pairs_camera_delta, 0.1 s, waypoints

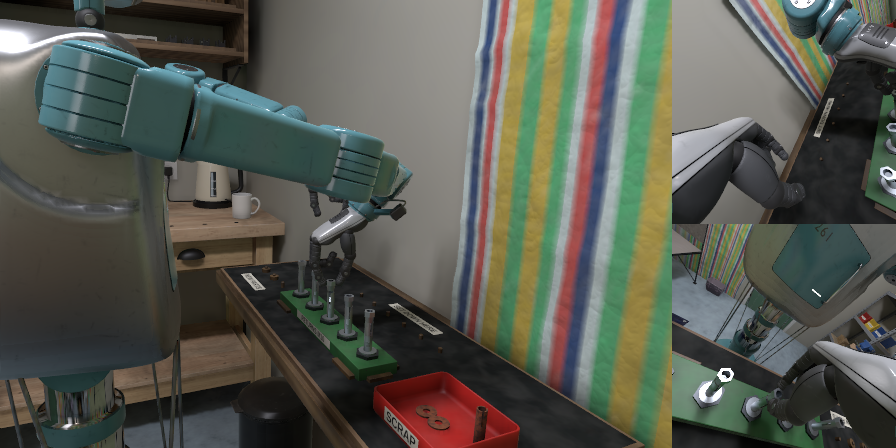R -10 104 958, -4 98 21, -99 -1 -12, 7, tips 15 31 124, 15 62 126, 6 44 74. L -13 -28 1163, -4 98 21, -100 -6 8, 25, tips 15 -19 124, 15 -74 126, 6 -44 74. Base. Camera 422, 4 -98 -21

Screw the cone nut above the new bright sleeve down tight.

R: position x=+0 y=+0 z=+0 rotation rx=-0.1 ry=+2.0 rz=+0.4 grip=-5 thumb thumb_x=+0 thumb_y=+2 thumb_z=+0 index index_x=+1 index_y=-5 index_z=+0 middle middle_x=+0 middle_y=+0 middle_z=+0 | L: position x=+0 y=+0 z=+0 grip=-2 thumb thumb_x=+1 thumb_y=+0 thumb_z=+0 index index_x=+0 index_y=+0 index_z=+0 middle middle_x=+0 middle_y=+0 middle_z=-1 | base forward=+0 left=-1 turn_left=+0.0
